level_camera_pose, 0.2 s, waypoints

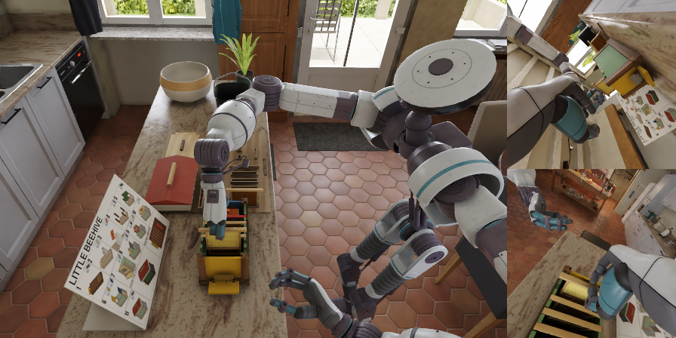R -86 822 639, 6 100 3, -7 4 -100, 0, tips 24 43 134, 28 69 136, 9 55 79. L 76 834 440, -97 -24 -1, -1 7 -100, 26, tips 21 -35 153, 29 -81 154, 6 -81 155. Base. Camera 1986, 1 66 75, 100 -2 0
R478705410506600503493504400000t500500500i500500500m500500500 L519709360403476499499507400026t500500500i500500500m500500500 B500500500

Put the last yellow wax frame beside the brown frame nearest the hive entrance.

R478713410505600503493504400000t501506497i501495497 L519708360403476499499507400026t500501501i500501500
